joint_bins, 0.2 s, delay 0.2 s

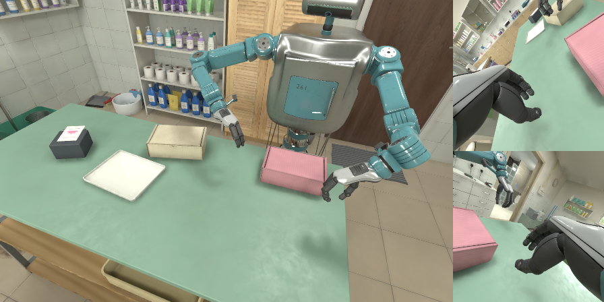R joints 40 72 -44 115 93 -25 -8, 496 -224 933, 18 45 -87, 77 49 41, 33, tips 15 22 124, 21 69 125, 4 70 125. L joints 70 16 -33 57 70 -80 -50, 638 122 923, 3 -8 -100, -34 94 -8, 30, tips 15 -24 124, 21 -67 125, 4 -69 125. Torso joints 269. Base. Camera 1192 -54 1465, -74 -23 -63, -32 95 3

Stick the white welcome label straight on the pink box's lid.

134 119 136 95 134 119 102 82 128 129 128 129 128 128 128 128 128 128 128 128 128 128 128 128 73 127 141 131 129 120 130 128 123 130 128 128 128 128
